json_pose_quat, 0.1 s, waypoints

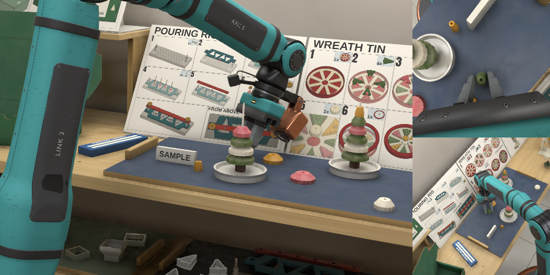R 569 -235 34, -29 26 -92, 66 75 0, 29. Camera -841 -635 432, 92 32 -25, 34 -94 4
{"arm": {"position": [0.569, -0.235, 0.034], "rotation": [0.187, -0.344, -0.917, -0.071], "gripper": 0.029}}

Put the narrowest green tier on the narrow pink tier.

{"arm": {"position": [0.567, -0.234, 0.060], "rotation": [0.189, -0.347, -0.916, -0.069], "gripper": 0.024}}
